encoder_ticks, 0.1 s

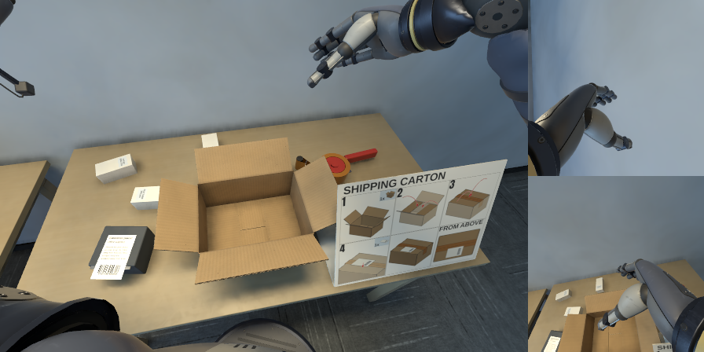R joints 76 32 -47 114 -111 78 -90, 511 10 496, -8 74 -66, 100 3 -9, 96, tips 15 -12 123, 21 106 124, 4 106 125, -13 107 122, -28 104 102. L joints 11 69 13 82 -11 1 8, 599 687 531, 69 72 7, -61 63 -48, 87, tips 15 4 124, 21 -98 125, 4 -98 125, -12 -99 121, -28 -98 105. Torso joints 750. Base. Head 12 53. Camera 123 15 693, 59 12 -80, 20 -98 0
2914,2407,1517,3342,783,2937,1024,96,15,-12,123,21,106,124,4,106,125,-13,107,122,-28,104,102,2178,2835,2192,2980,1919,2059,2138,87,15,4,124,21,-98,125,4,-98,125,-12,-99,121,-28,-98,105,750,0,0,2048,2180,2647

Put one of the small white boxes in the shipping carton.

2914,2407,1517,3342,783,2937,1024,96,15,-12,123,21,106,124,4,106,125,-13,107,122,-28,104,102,2183,2817,2181,2965,1950,1999,2167,85,15,3,124,21,-97,125,4,-97,125,-12,-98,121,-28,-98,106,750,0,0,2048,2181,2647
